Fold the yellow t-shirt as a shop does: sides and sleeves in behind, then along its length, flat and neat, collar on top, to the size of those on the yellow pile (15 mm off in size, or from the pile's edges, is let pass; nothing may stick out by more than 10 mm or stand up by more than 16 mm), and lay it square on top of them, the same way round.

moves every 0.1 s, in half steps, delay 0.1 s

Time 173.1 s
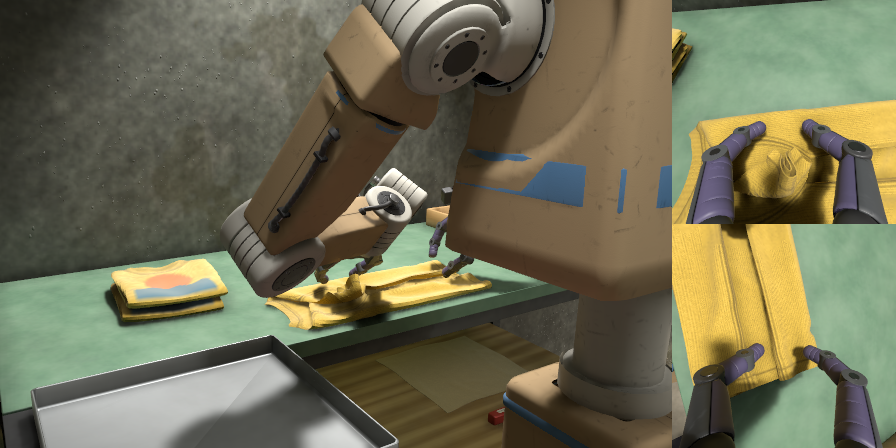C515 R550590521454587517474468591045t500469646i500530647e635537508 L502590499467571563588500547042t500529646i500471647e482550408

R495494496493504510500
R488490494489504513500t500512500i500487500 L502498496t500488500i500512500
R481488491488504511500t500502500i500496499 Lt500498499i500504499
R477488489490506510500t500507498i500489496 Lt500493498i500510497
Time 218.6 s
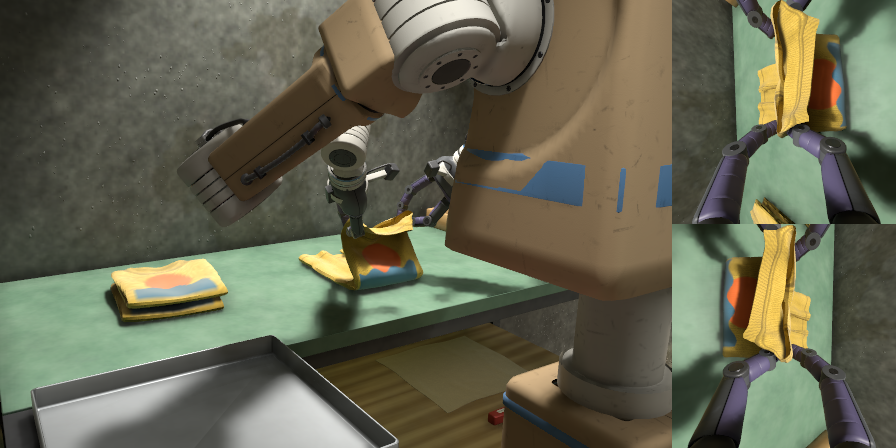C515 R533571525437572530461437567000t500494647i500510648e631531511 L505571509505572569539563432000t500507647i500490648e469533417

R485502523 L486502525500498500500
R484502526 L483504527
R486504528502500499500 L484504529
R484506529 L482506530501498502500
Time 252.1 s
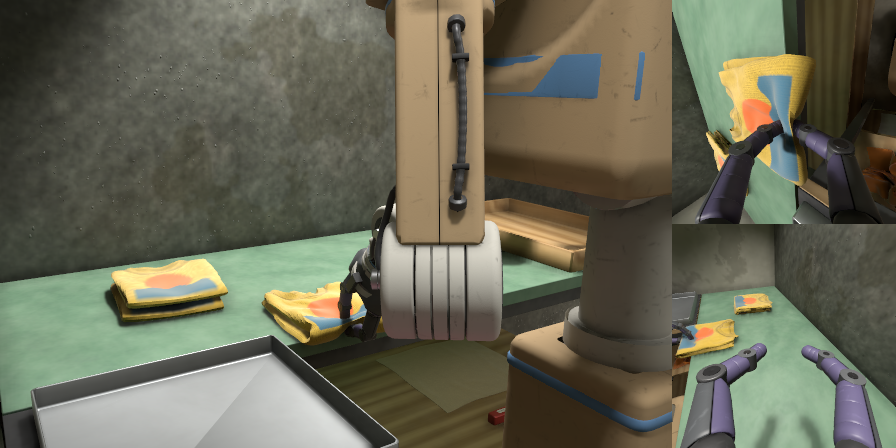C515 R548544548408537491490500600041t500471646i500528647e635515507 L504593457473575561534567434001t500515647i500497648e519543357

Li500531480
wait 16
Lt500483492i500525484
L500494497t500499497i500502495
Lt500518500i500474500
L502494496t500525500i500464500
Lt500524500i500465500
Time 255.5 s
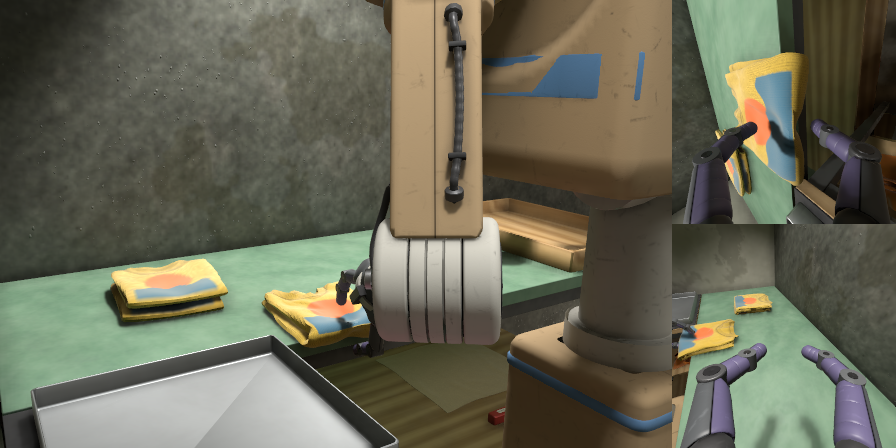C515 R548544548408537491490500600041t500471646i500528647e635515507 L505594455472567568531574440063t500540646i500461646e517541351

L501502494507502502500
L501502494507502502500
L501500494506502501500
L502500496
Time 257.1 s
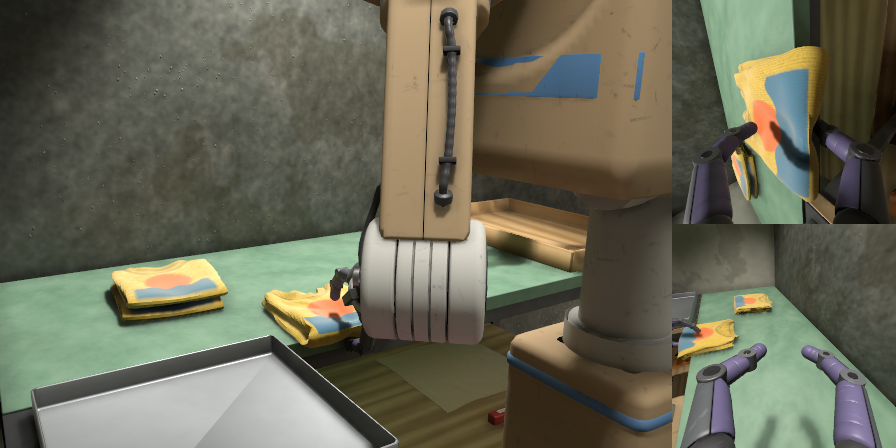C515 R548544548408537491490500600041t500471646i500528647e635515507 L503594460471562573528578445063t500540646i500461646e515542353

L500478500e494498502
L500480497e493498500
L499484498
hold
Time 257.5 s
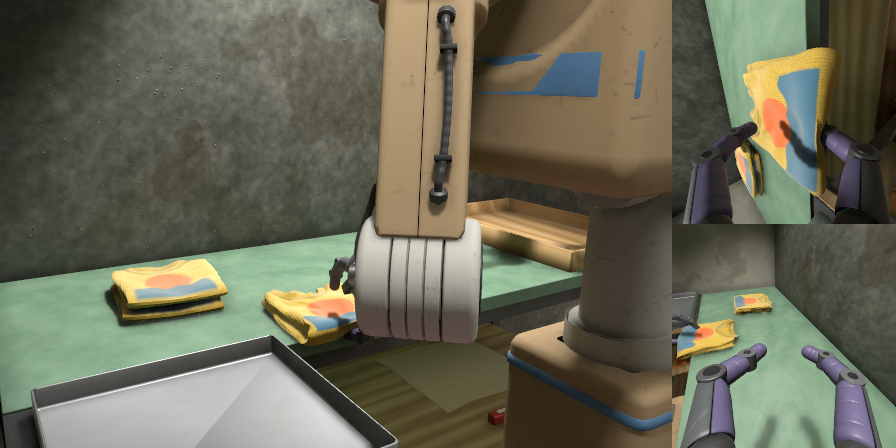C515 R548544548408537491490500600041t500471646i500528647e635515507 L502590461471562573528578445063t500540646i500461646e514541353

hold
L500496497
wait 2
Lt500495500i500505500
hold
Lt500495500i500505500
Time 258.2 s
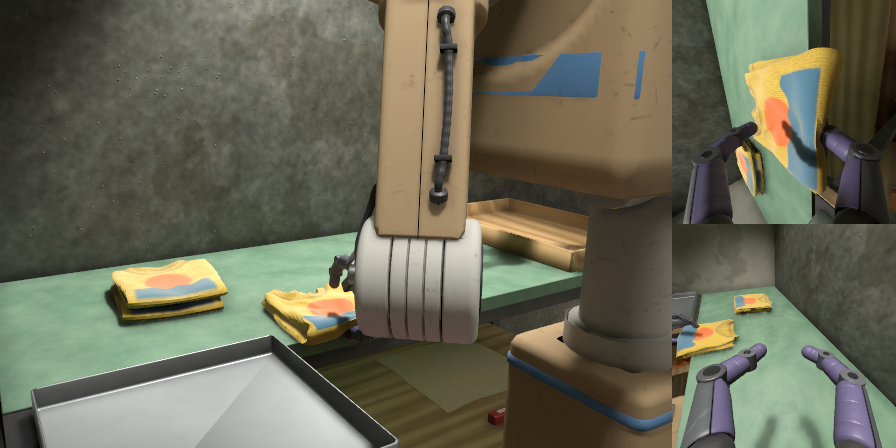C515 R548544548408537491490500600041t500471646i500528647e635515507 L502589461471562573528578445061t500539646i500461646e514541353

Lt500495500i500505500
Lt500495500i500505500
Lt500495500i500505500
Lt500494500i500505500
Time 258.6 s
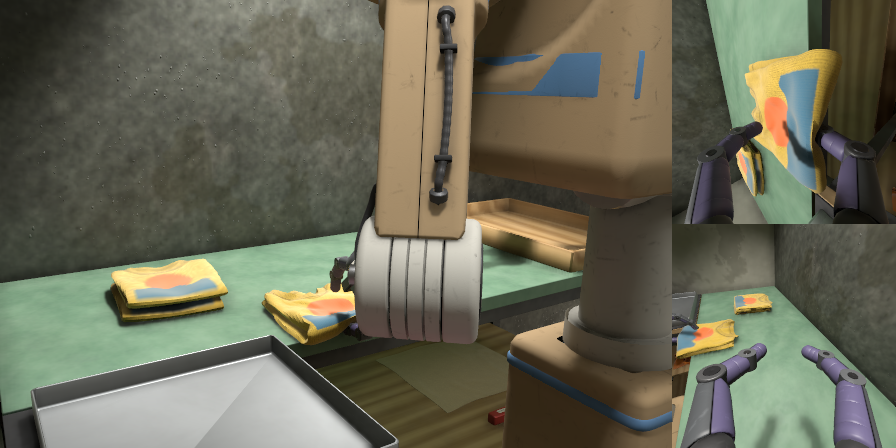C515 R548544548408537491490500600041t500471646i500528647e635515507 L502589461471562573528578445048t500532646i500468647e514541353

Lt500494500i500505500
Lt500494500i500505500
Lt500494500i500505500
Lt500494500i500505500
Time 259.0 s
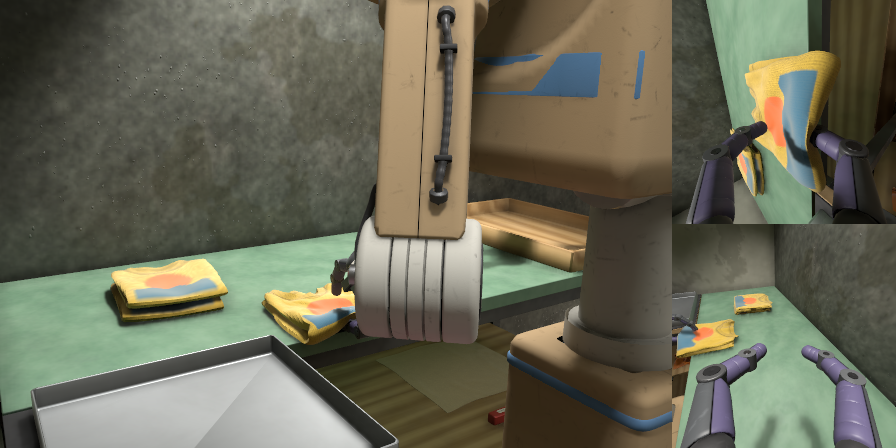C515 R548544548408537491490500600041t500471646i500528647e635515507 L502589461471562573528578445035t500525646i500473646e514541353

Lt500494500i500505500
Lt500494500i500505500
Lt500494500i500505500
Lt500494500i500505500
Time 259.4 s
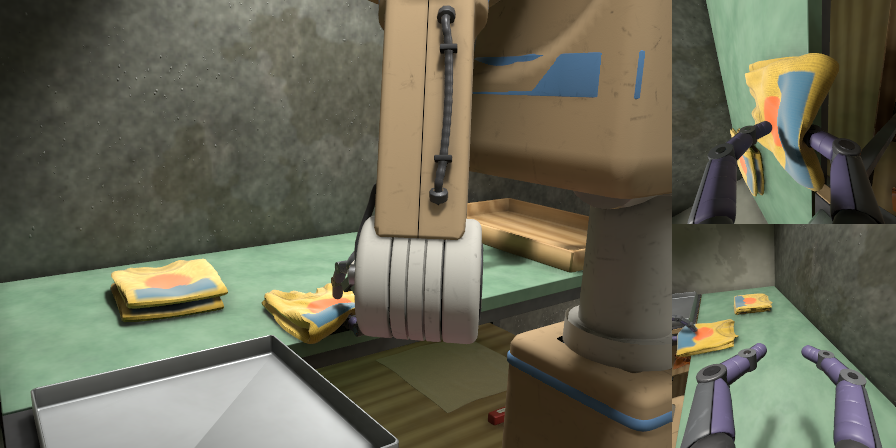C515 R548544548408537491490500600041t500471646i500528647e635515507 L502589461471562573528578445022t500518646i500479646e514541353

Lt500494500i500505500
Lt500494500i500505500
Lt500494500i500505500
Lt500494499i500505500
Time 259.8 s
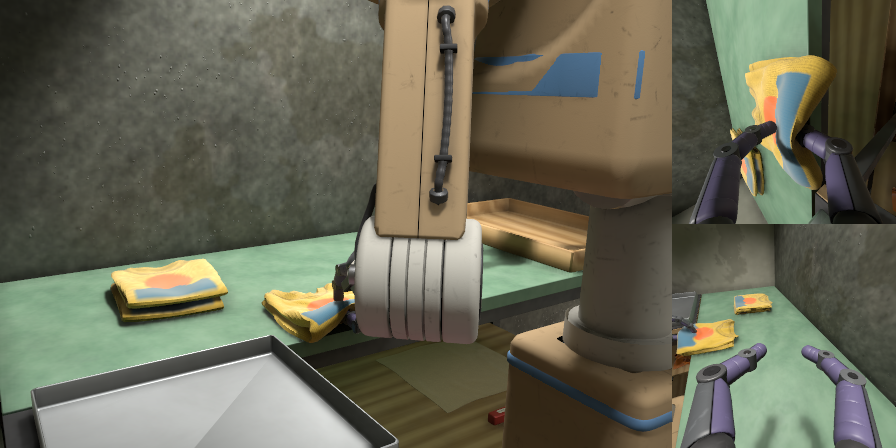C515 R548544548408537491490500600041t500471646i500528647e635515507 L502589461471562573528578445010t500511647i500485647e514541353

Lt500494499i500505500
Lt500494499i500506499
Lt500494499i500507499
Lt500496498i500506498
Lt500489494i500517492
Lt500481490i500528486
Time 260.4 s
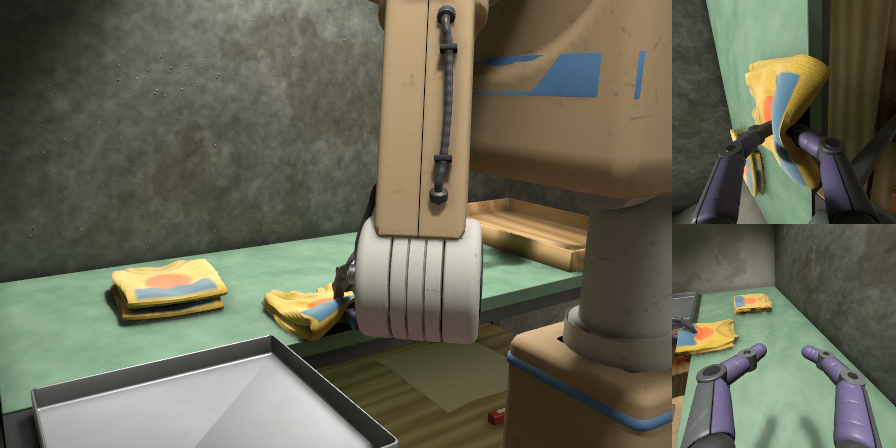C515 R548544548408537491490500600041t500471646i500528647e635515507 L502589461471562573528578445003t500507647i500487648e514541353

Lt500478488i500532483
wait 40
L502498499
Le465502513
Le430500523
Le421496531
L499498498e427494536
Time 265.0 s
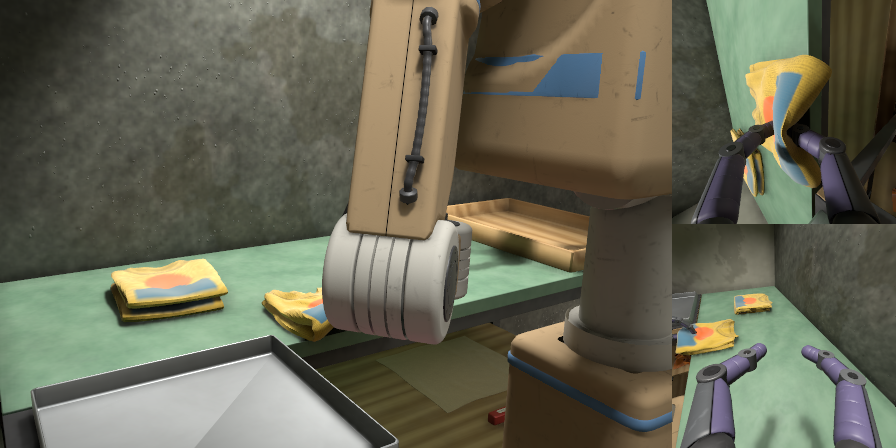C515 R548544548408537491490500600041t500471646i500528647e635515507 L503589461471562573528578445002t500506647i500488647e507542355

Le432490542
Le437488546
Le442488550
Le447486553
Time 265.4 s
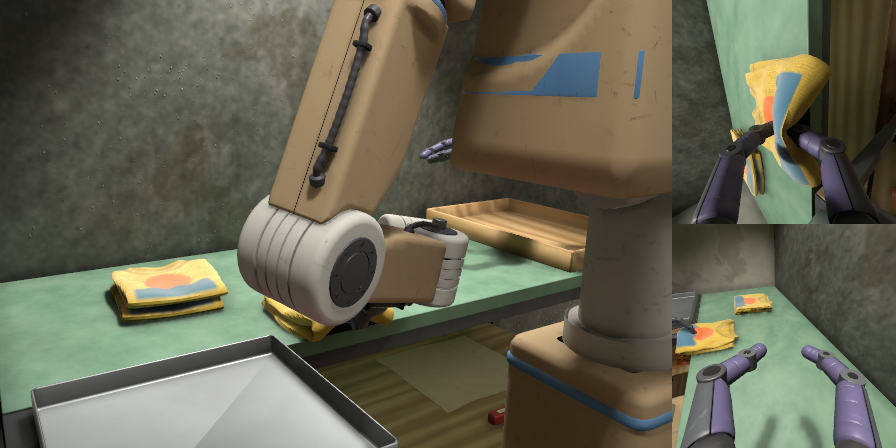C515 R547544548408537491490500600041t500471646i500528647e635515507 L503589461471562573528579445002t500506647i500488647e492539364

Le454484556
Le459482559
L502498499500500500500e465482560
Le468480565
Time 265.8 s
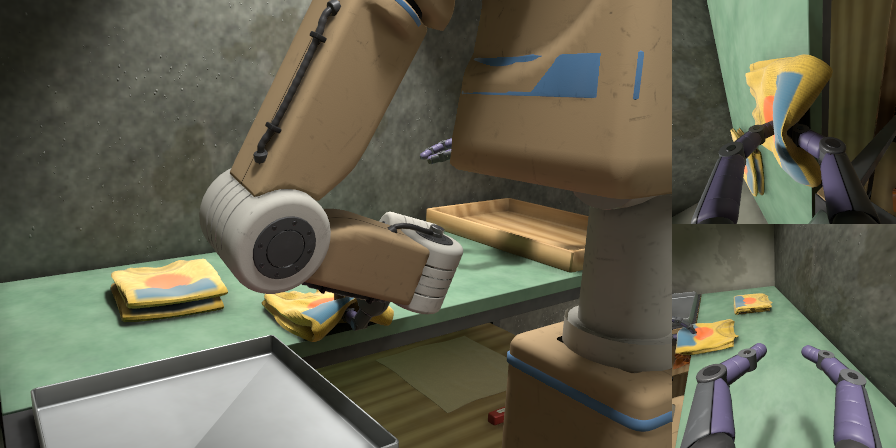C515 R547544548408537491490500600041t500471646i500528647e635515507 L502589461471562573528579445002t500506647i500488647e482536375

Le476478565
Le480476567
L500498497e486480559
Le493488538
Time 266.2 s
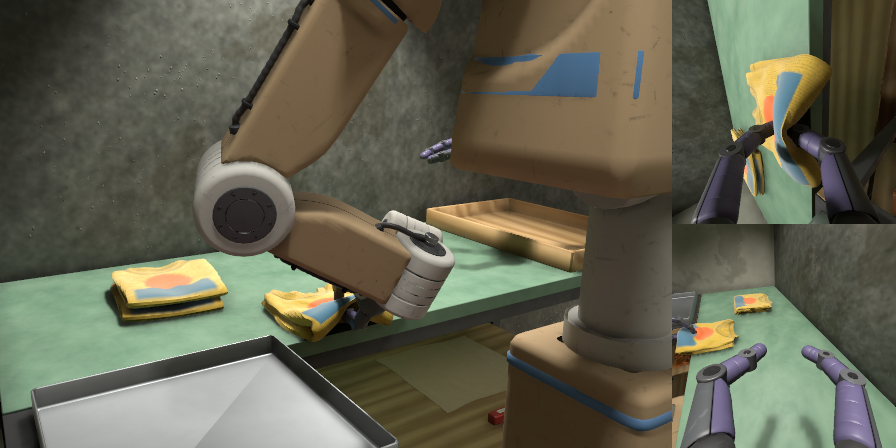C515 R547544548408537491490500600041t500471646i500528647e635515507 L502589461471561573528579445002t500506647i500488647e477532388

hold
hold
L502492499
L502488499503500500500e504506485
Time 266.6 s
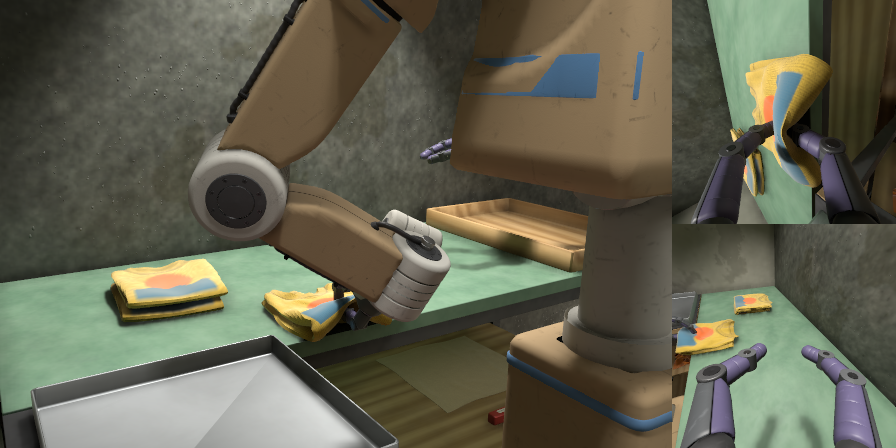C515 R547544548408537491490500600041t500471646i500528647e635515507 L502589461471562573528579445002t500506647i500488647e476531393

L502482499506500501500e509512471
L502478499507500502500e511514467
L498472501507500502500e509510471
L496466505508500504500e508508474
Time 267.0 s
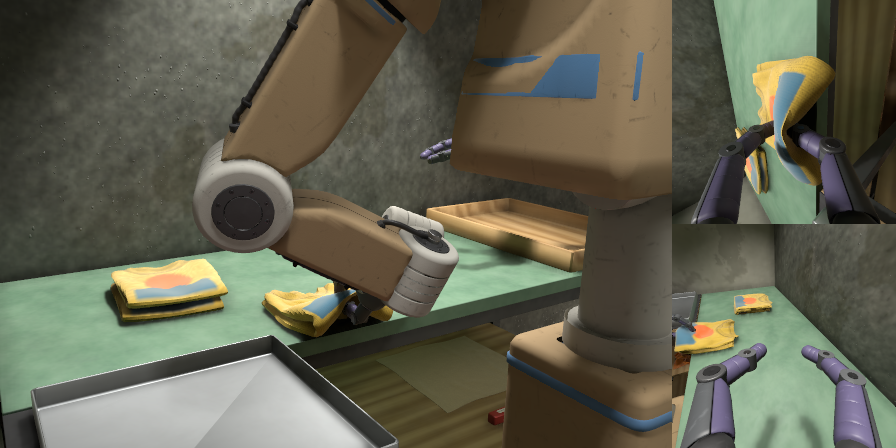C515 R547544548408537491490500600041t500471646i500528647e635515507 L502586461470559575528580447002t500506647i500488647e477533388

L494462509e508506477
L493460510505500504500e507504482
L494460512508500504500t500478488e506504488
L493460515508500504500e506504491
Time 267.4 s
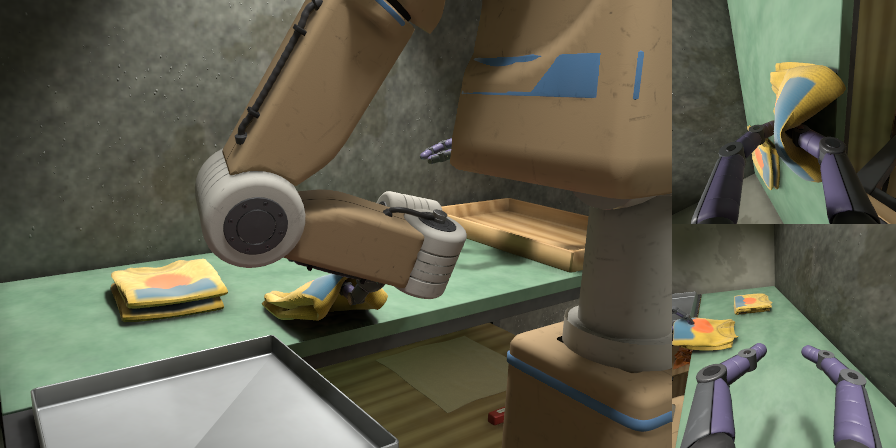C515 R547544548408537491490500600041t500471646i500528647e635515507 L501579463469556577526583450002t500506647i500488647e479534383

L493462515507500502500e506506491
L493468515507500502500e507504490
L494474512e505502494
L494480509e503502498
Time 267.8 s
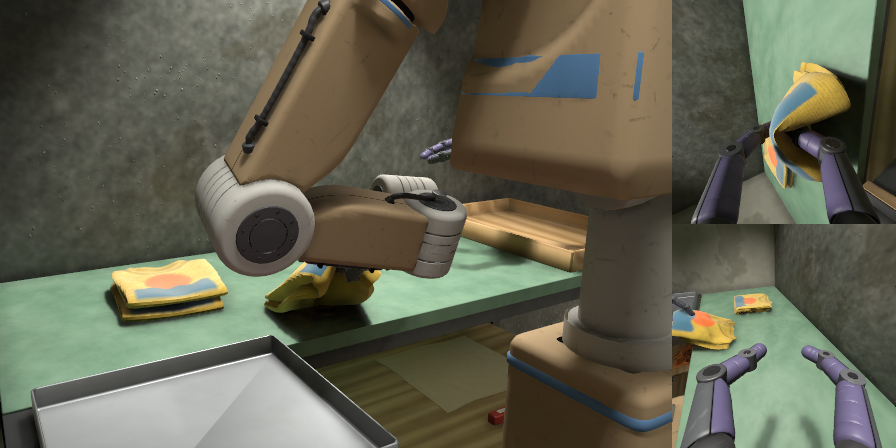C515 R547544548408537491490500600041t500471646i500528647e635515507 L499571467468552579524586454002t500506647i500488647e480535380

L494484509e502502499
L496488508e502500499
hold
hold
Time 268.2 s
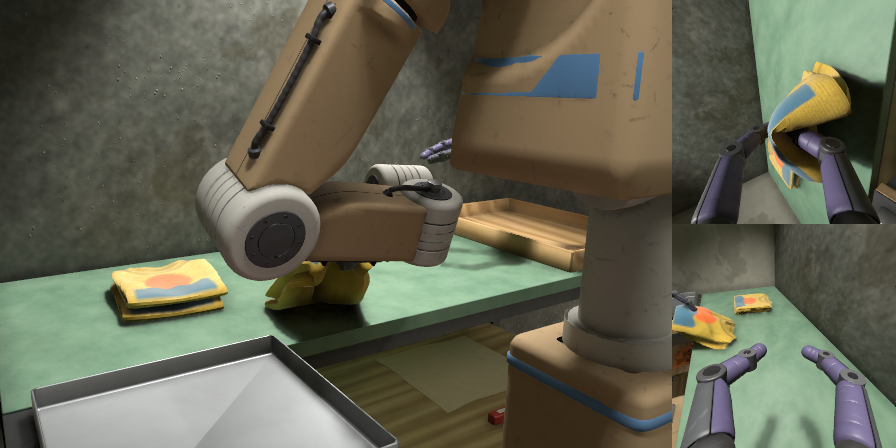C515 R547544548408537491490500600041t500471646i500528647e635515507 L498568470468551580524586455002t500506647i500488647e481536379

hold
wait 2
L499490498
L500484500e506504495
L498480501e510506493
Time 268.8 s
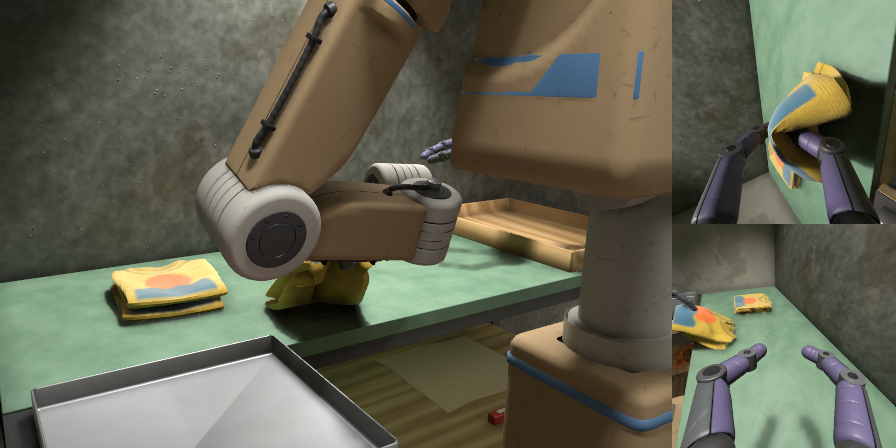C515 R547544548408537491490500600041t500471646i500528647e635515507 L498568470468551580524586455002t500506647i500488647e481536379

L498480501e509504496
L500478503e509504499
L500476503e510506500
L497474502e511506502
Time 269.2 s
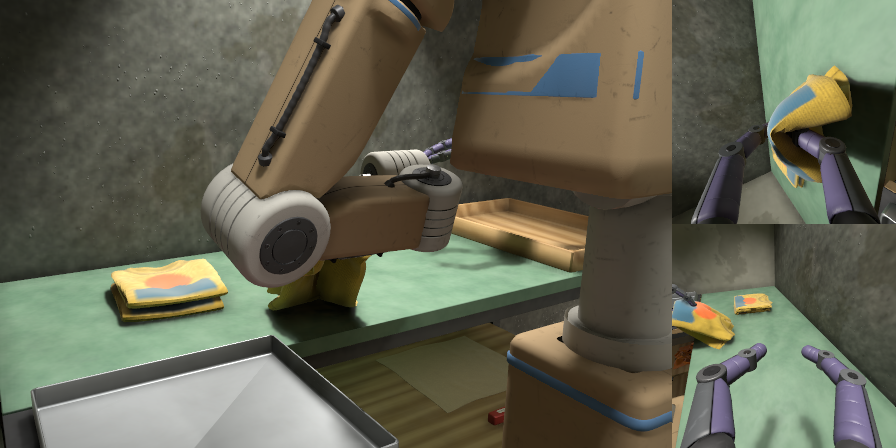C515 R547544548408537491490500600041t500471646i500528647e635515507 L498564471468551580524586455002t500506647i500488647e483537378

L496472505e512506503
L498470507501500502500e518508501
L498468507e526512501
L496470505e524512502
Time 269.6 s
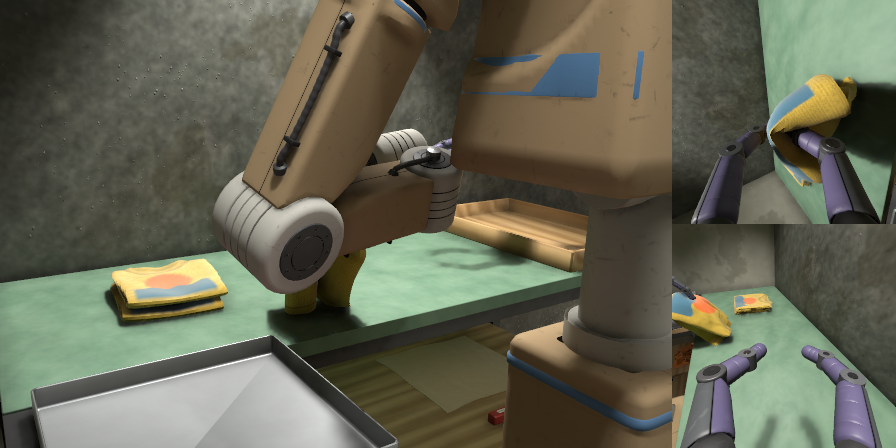C515 R547544548408537491490500600041t500471646i500528647e635515507 L497558472468551580524586455002t500506647i500488647e487539378

L496472505e520510507
L496476505e519508509
L498482504e518506507
L497486502e510504507
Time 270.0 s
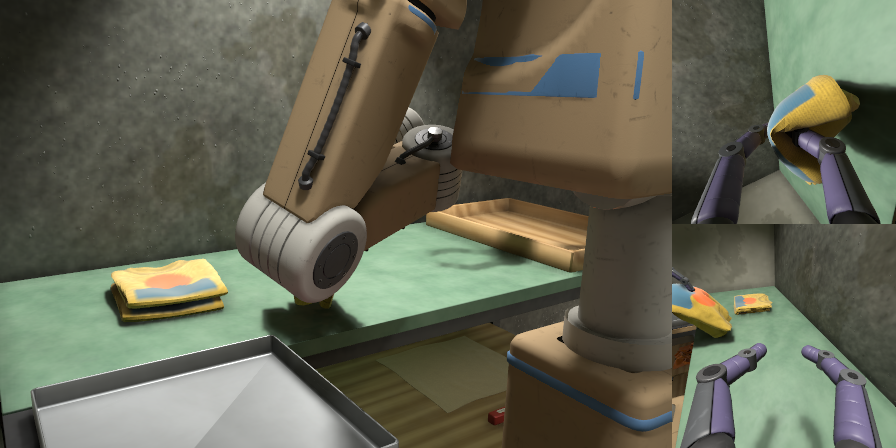C515 R547544548408537491490500600041t500471646i500528647e635515507 L496553474468551580523586455002t500506647i500488647e492541378

L497490500
L499492498
hold
hold
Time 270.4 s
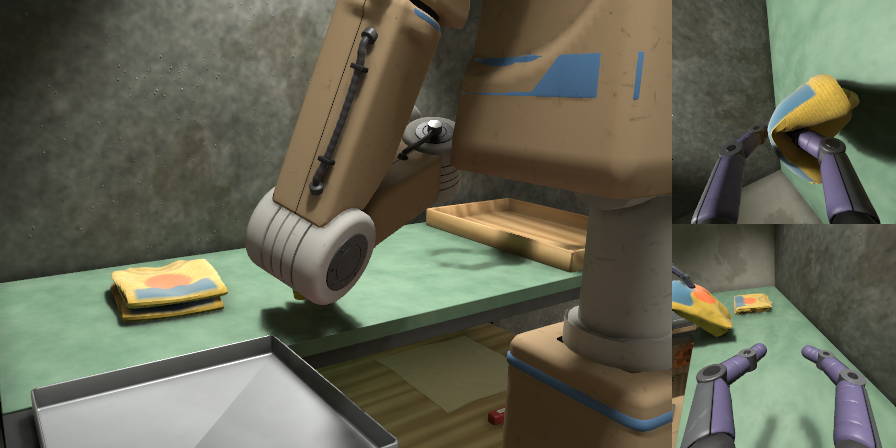C515 R547544548408537491490500600041t500471646i500528647e635515507 L495551474468551580523586455002t500506647i500488647e493542379

L502498499
hold
hold
hold
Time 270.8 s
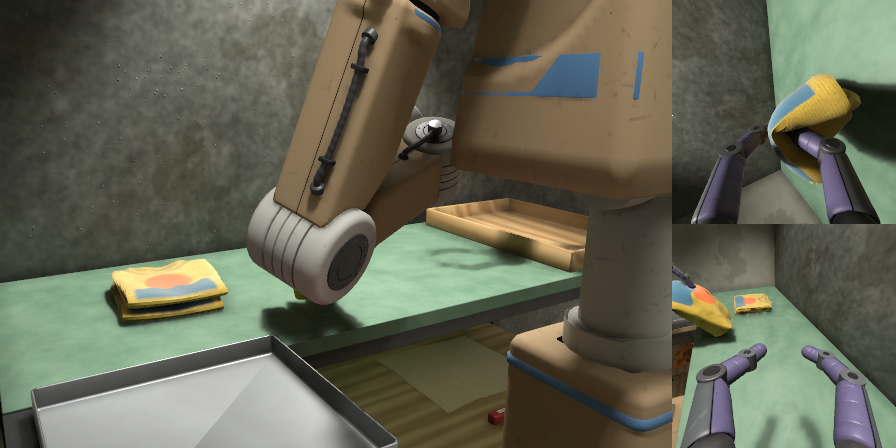C515 R548544548408537491490500600041t500471646i500528647e635515507 L495551475467550580523586455002t500506647i500488647e493542379

hold
hold
hold
hold
hold
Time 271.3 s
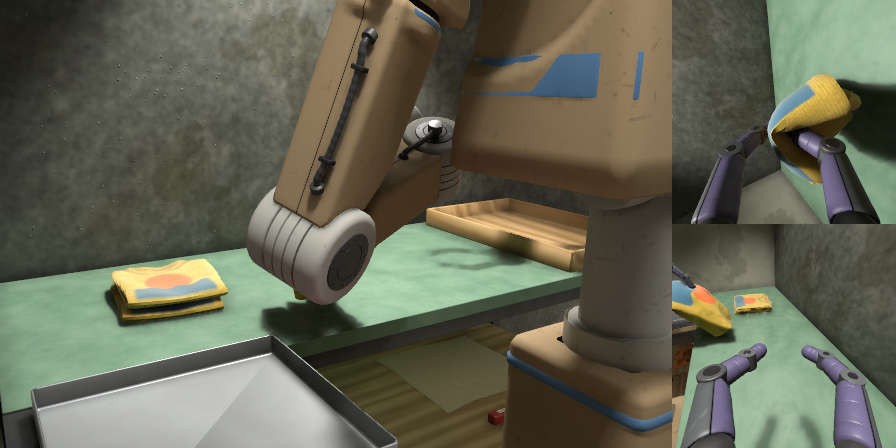C515 R548544548408537491490500600041t500471646i500528647e635515507 L495551475467550580523586455002t500506647i500488647e493542379

hold
hold
L493490500
R498498494 L486486505e491496501
R496498491 L483486507e486494498
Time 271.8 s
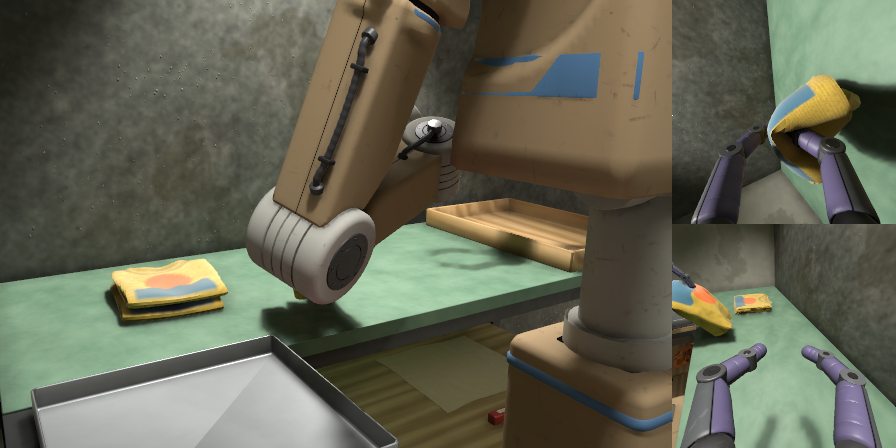C515 R548544548408537491490500600041t500471646i500528647e635515507 L495551475467550580523586455002t500506647i500488647e493541380

R496498488e508506497 L480484507500502500500e477490499
R494500485500502500500 L477484509
R491500481 L474484512
R489500481 L474484512502502499500
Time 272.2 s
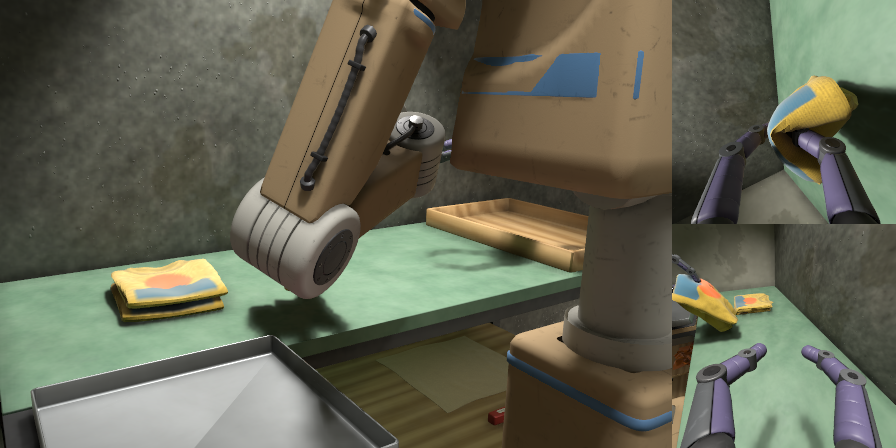C515 R547545547408537492491500600040t500471646i500528647e636517506 L490548477468551580523586455002t500506647i500488647e489540379

R489502478501502502500 L473482514
R488504477 L472480516
R488502477 L470478517
R486502473500502500500 L467478519
